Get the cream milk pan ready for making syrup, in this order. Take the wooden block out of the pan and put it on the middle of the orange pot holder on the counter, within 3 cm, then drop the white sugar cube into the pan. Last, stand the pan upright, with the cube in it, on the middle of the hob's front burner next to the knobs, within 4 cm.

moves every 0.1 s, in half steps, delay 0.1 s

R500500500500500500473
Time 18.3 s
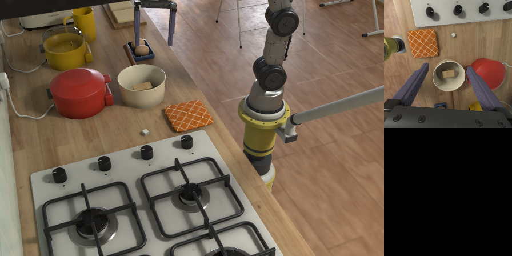C541 R474653512492599487402490482080e551597530

R498504504498504500500
R497512508496510502500
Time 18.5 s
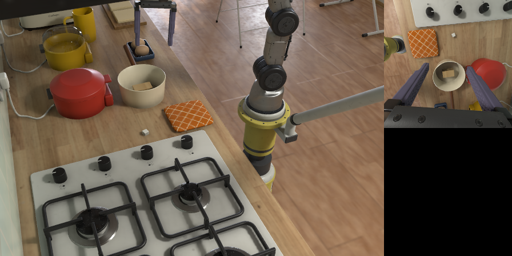C541 R474653512492599487402490483072e551597530

R495522511494520503500
R492530517490528503500
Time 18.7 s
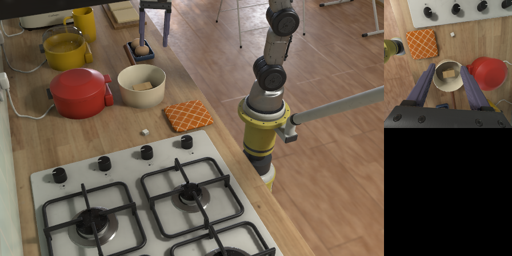C541 R474655513490599486401489488053e552597530

R490534521488534503500
R490534521487536505500
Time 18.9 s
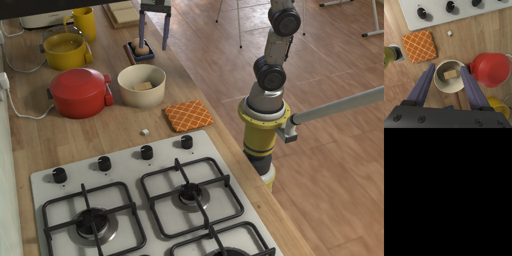C541 R472659516487597482401487504053e554597531

R490536521487536505500
R489534523487534505500
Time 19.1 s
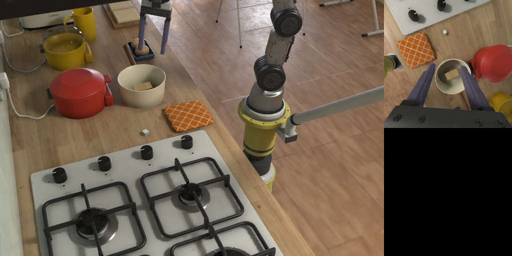C541 R471662518484597480402486515053e554597531

R489534523487534505500
R489532523487536505500
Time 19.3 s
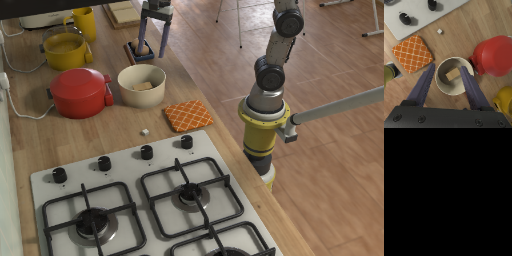C541 R470666520479595478405486528053e555598531

R490534521487536505500
R490534521487536505500
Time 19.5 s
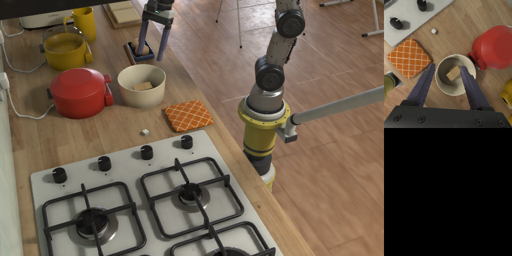C541 R469670522475594476410486542053e556598532

R489534523487536505500
R489532523487536505500
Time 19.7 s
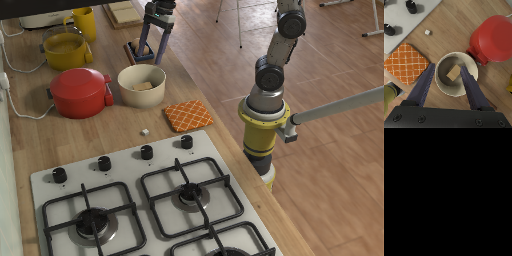C541 R468673525470592475417487554053e557598532

R489532523487536505500
R489534525487536505500
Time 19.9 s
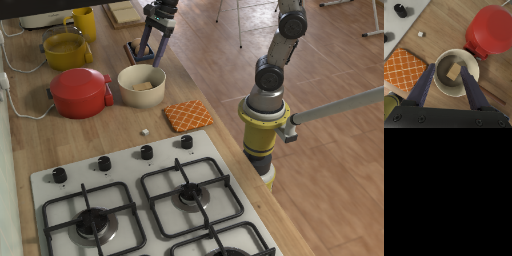C541 R466678528464590475428490568053e558599532

R489536525487534505500
R489534525487534505500
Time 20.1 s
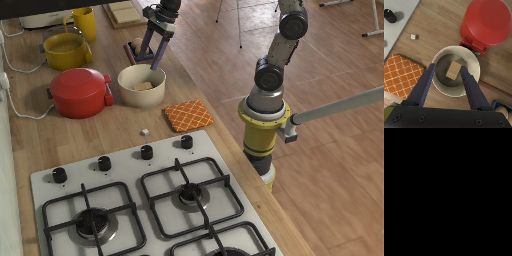C541 R465682531459588476438492578053e557599532

R489534523487534505500
R489534523487534505500
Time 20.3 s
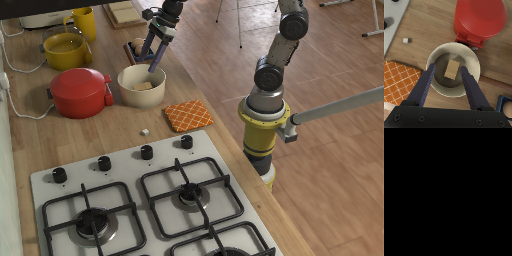C541 R464685533456586477446495584053e557600532

R492528521490528503500
R494520515494520501500
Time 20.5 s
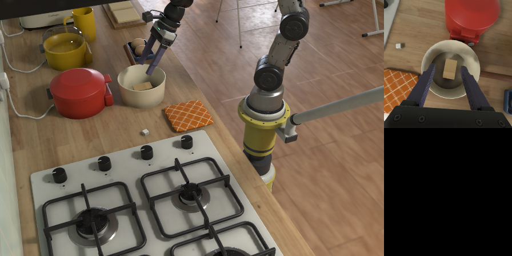C541 R463688535452585478457498590053e556600533

R497512508498512502500
hold
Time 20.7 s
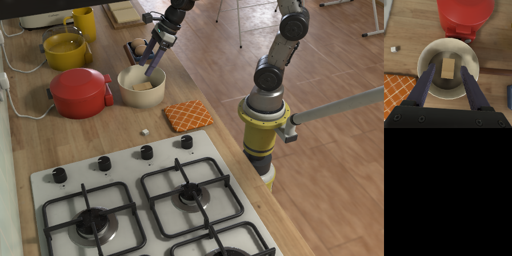C541 R462690537450584480463500593053e555601533

R500500500500500500500
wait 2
R496508500
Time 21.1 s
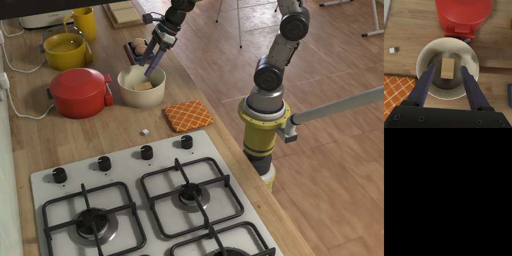C541 R462690537449584480463500593053e555601533

R492522497
R485542494
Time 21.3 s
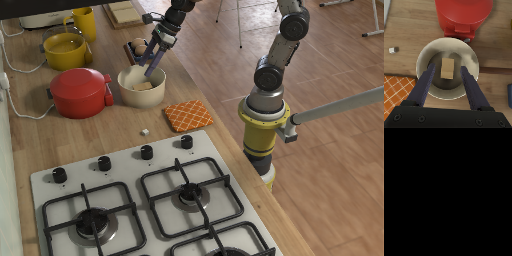C541 R462691537449584480463500593053e555601533

R479558493
R479562493
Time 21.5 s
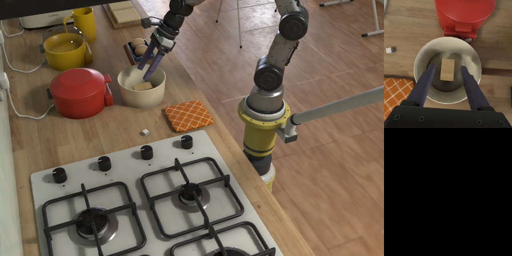C541 R460697536450584480463500593053e548603534

R483558494
R488548497
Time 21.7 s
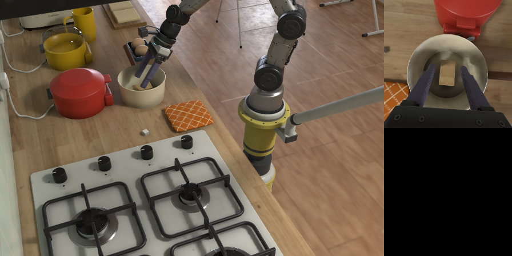C541 R458702535450584480463500593053e546604535

R492536497
R496520498
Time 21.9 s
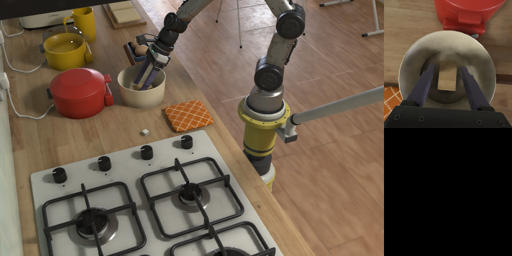C541 R457708535450584480463500593053e542607536

R498508500
hold
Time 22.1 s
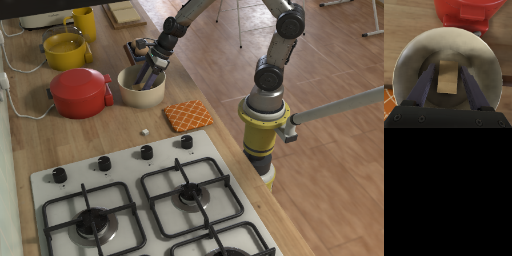C541 R456711535449584480463500593053e540608536

hold
R500500500500500500475
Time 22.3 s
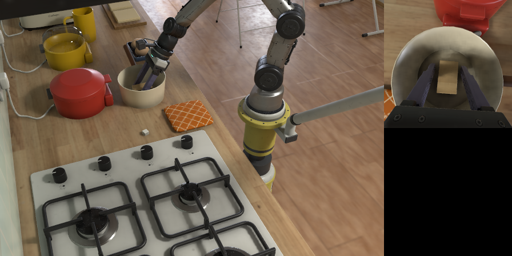C541 R456711535449584480463500593053e540608536

hold
hold
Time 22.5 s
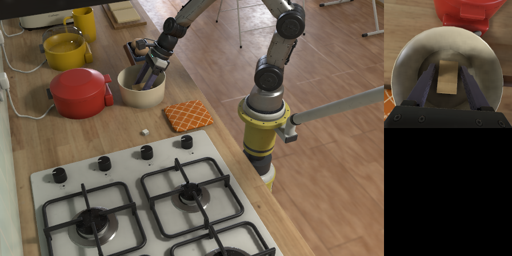C541 R456711535449584480463500593038e540608536

hold
hold
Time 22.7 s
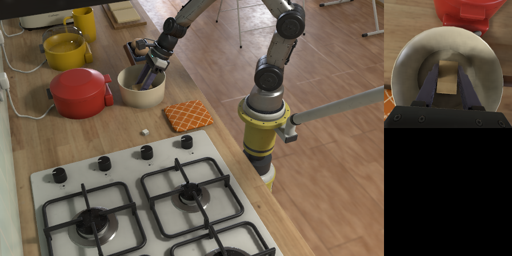C541 R456711535449584480463500593035e540608536

hold
R500500500500500500492
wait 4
R502478500
R502454498
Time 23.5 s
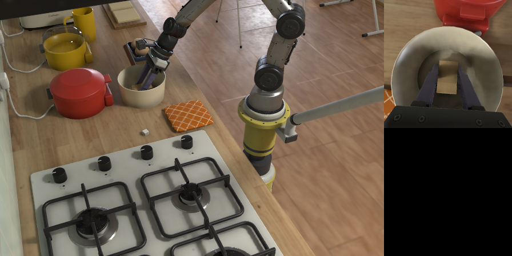C541 R456709535449584480463500593035e541607536

R504428496
R511412491498496500500
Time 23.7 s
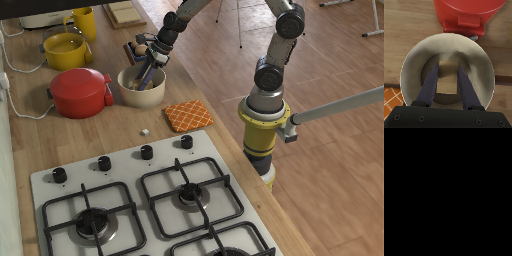C541 R456704535449584480463500593035e543606535

R535416474498488500500
R560436455500480500500
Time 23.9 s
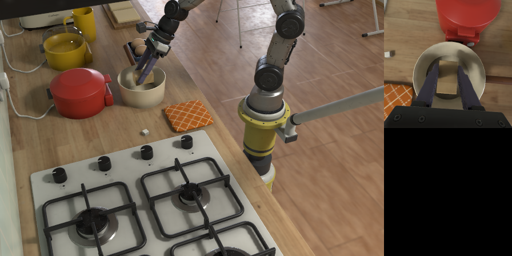C541 R460692532450584478460500591035e552601533

R577466441500474500500
R586492432500470500500
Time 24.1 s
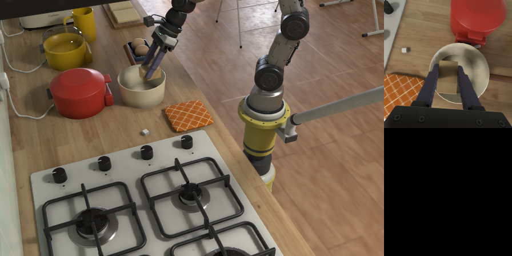C541 R466688527451584475454500589035e557600532

R591504430500468500500
R590510432498468498500
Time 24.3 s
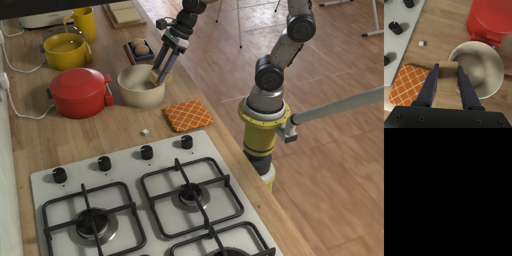C541 R478688518455584469441499581035e570600530

R584532435498470498500
R571554444500476498500
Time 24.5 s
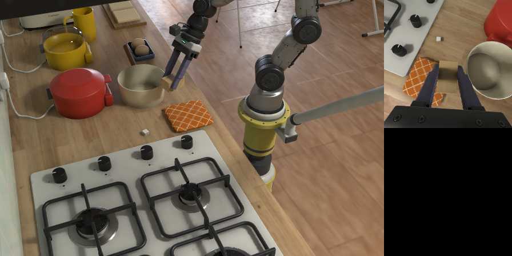C541 R485689513458584464435500576035e574601530

R549568463500484500500
R528572481
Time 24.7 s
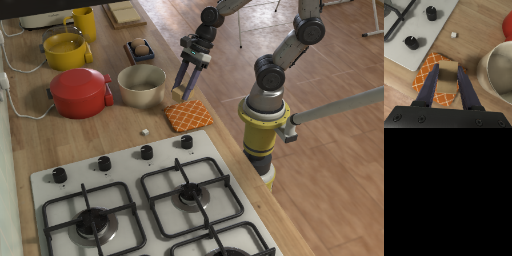C541 R493698506462584461428500569035e577603531

R513558491
R504538496
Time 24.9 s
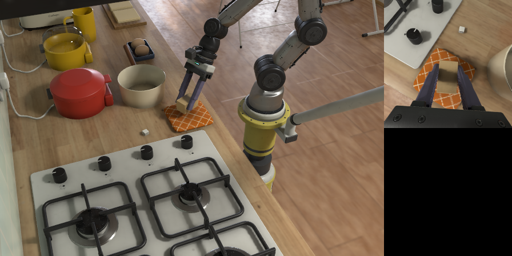C541 R495705505462584460428500569035e574605532

R500518500
hold
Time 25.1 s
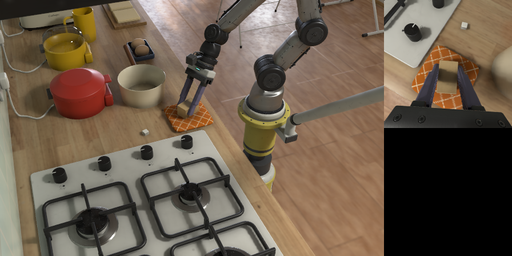C541 R495707505462584460428500569035e573605532

hold
R500500500500498500523
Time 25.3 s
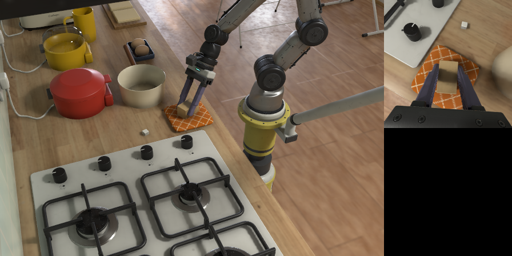C541 R495707505462584460428500569035e573605532

hold
hold
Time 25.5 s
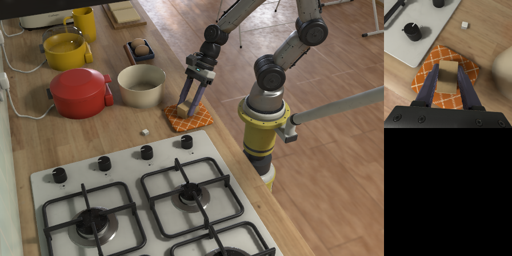C541 R495707505462584460427500568043e573605531

hold
hold
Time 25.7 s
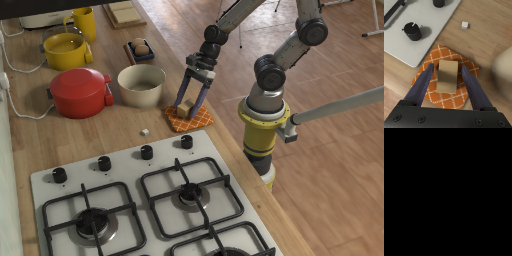C541 R495707505462584460427500568058e572605531

hold
R496484498
R493464493
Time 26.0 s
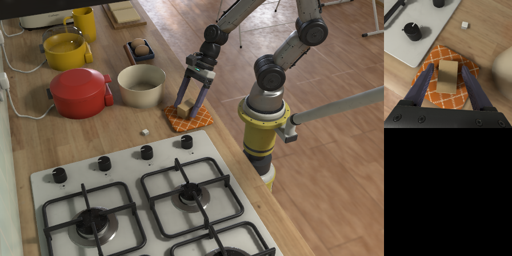C541 R495707505462584460427500568058e572605531

R485446486498502500500
R472438479496504504500
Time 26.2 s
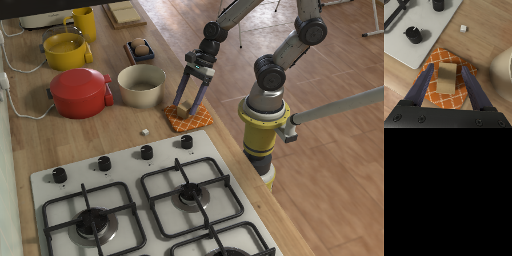C541 R494702504462584460427500568058e575603532

R445458467491508509500
R422490457486512515478e454514501
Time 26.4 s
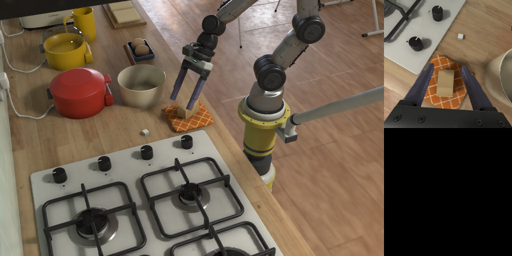C541 R490695501460582459429500570058e573602532

R415516454484512516500e440530495
R419528454486512516500e439542491
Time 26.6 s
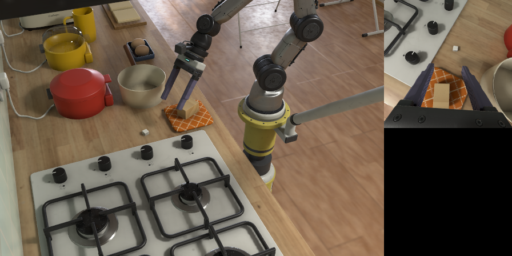C541 R483695498455579458431500573058e570603532

R430540462491510511500e443548489
R445548471495506507500
